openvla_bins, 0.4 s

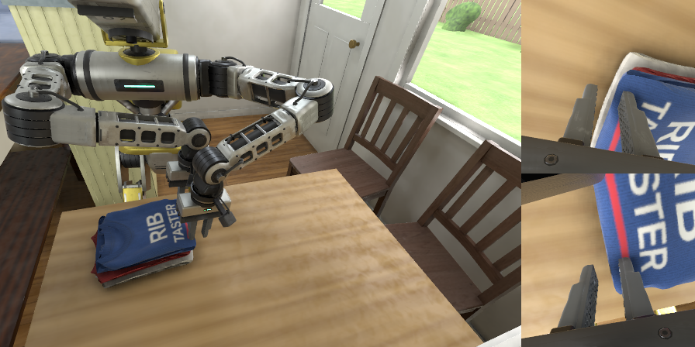R -202 77 736, -24 81 53, -87 7 -50, 22. L -153 146 662, -26 77 58, -86 8 -51, 22. Base. Camera 1395, 9 -77 -64

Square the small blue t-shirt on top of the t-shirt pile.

136 127 132 129 129 128 51 136 126 133 128 128 128 52 128 128 128
